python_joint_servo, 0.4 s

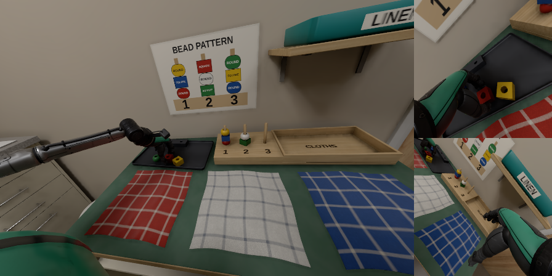R joints 99 55 -42 107 -89 92 -173, 515 -189 265, 9 0 -100, 74 67 7, 96, tips 15 -12 123, 21 106 124, 4 106 125, -13 107 122, -28 104 102. L joints 58 101 -49 110 73 -51 39, 504 490 19, -1 0 -100, -95 -30 1, 30, tips 15 -23 125, 24 -67 126, 7 -68 126, -10 -41 57, -21 -40 52. Torso joints 140. Base. Head 32 17. Camera 201 49 379, 71 50 -50, 50 -85 -14
right.servo_j([1.735, 0.963, -0.724, 1.873, -1.561, 1.614, -3.014])
right.gripper.move(0.096)
right.move_thumb(0.015, -0.012, 0.123)
right.move_index(0.021, 0.106, 0.124)
right.move_middle(0.004, 0.106, 0.125)
right.move_ring(-0.013, 0.107, 0.122)
right.move_little(-0.028, 0.104, 0.102)
left.servo_j([1.011, 1.761, -0.860, 1.923, 1.280, -0.885, 0.678])
left.gripper.move(0.030)
left.move_thumb(0.015, -0.023, 0.125)
left.move_index(0.024, -0.067, 0.126)
left.move_middle(0.007, -0.068, 0.126)
left.move_ring(-0.010, -0.041, 0.057)
left.move_little(-0.021, -0.040, 0.052)
torso.move(0.140)
base.move(0.000, 0.000, 0.000)
head.move(0.551, 0.299)

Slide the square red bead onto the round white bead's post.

left.servo_j([1.030, 1.768, -0.825, 1.923, 1.316, -0.931, 0.652])
left.gripper.move(0.015)
left.move_thumb(0.016, -0.033, 0.122)
left.move_index(0.023, -0.062, 0.124)
left.move_middle(0.007, -0.064, 0.124)
left.move_ring(-0.011, -0.042, 0.056)
left.move_little(-0.021, -0.041, 0.052)
